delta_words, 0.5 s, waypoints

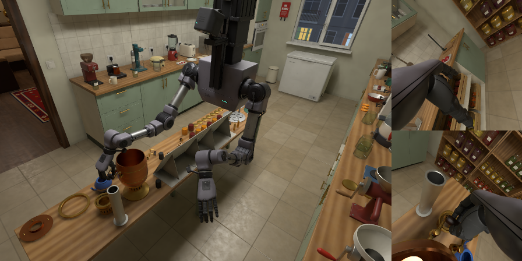R -437 865 823, 9 99 10, -54 13 -83, 15, tips 15 30 124, 22 61 126, 5 59 125, -12 43 56, -28 40 51. L 70 797 576, 17 97 -19, 11 17 98, 96, tips 15 12 123, 26 -105 124, 5 -106 125, -16 -106 122, -40 -102 103. Base. Camera 1117, 2 55 83, 100 -4 0

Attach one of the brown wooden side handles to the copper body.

R down 12 tipaway 1 ccw 1 close 15t501516495i499492498m500492497r500500500l500499500 L up 1 tipaway 0 B500500500
